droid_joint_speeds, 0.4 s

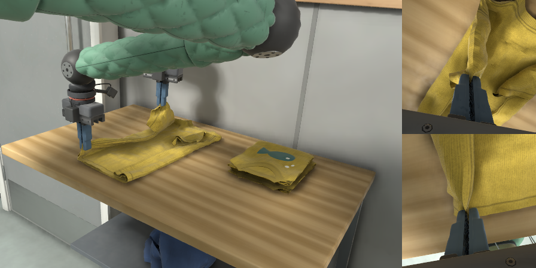R joints 80 18 -108 110 73 -74 95, 586 102 868, 0 0 -100, 1 -100 0, 3. L joints 98 21 -123 84 100 -64 74, 859 68 935, -1 5 -100, 26 -96 -5, 3. Torso joints 781. Base. Camera -13 -658 1283, 78 51 -37, 56 -82 5

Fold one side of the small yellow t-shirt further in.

[-0.03, 0.09, 0.04, 0.06, -0.05, 0.13, -0.03, 0.96, 0.03, -0.08, -0.02, -0.12, 0.10, -0.16, 0.22, 0.96, 0.001, 0.000, 0.000, 0.000]
